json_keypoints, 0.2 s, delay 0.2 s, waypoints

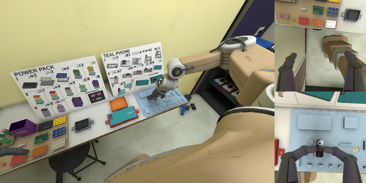R 397 -357 43, 34 -5 -94, -14 -99 0, 13, tips 0 -16 130, 0 14 131. L 329 307 236, 0 0 -100, 0 -100 0, 126, tips 0 75 146, 0 -74 147. Base. Head -30 50. Camera 84 -40 619, 55 -33 -77, -51 -86 0
{"right": {"points": [355.9, -351.3, 156.0, 399.3, -340.6, 43.4, 394.7, -373.5, 43.4], "thumb": [0.0, -16.0, 130.0], "index": [0.0, 13.7, 130.6]}, "left": {"points": [329.1, 307.0, 355.6, 328.8, 234.1, 235.5, 328.8, 380.2, 235.7], "thumb": [0.0, 74.6, 146.0], "index": [0.0, -74.0, 146.6]}, "base": [0.0, 0.0, 0.000], "head": [-0.531, 0.868]}

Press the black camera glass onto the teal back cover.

{"right": {"points": [365.9, -234.5, 158.9, 408.3, -230.8, 46.2, 405.3, -250.6, 46.2], "thumb": [0.0, -14.8, 129.3], "index": [0.0, 10.9, 129.2]}, "left": {"points": [328.8, 307.4, 355.6, 328.6, 234.3, 235.7, 328.6, 380.4, 235.6]}, "base": [0.4, 0.5, 0.000]}
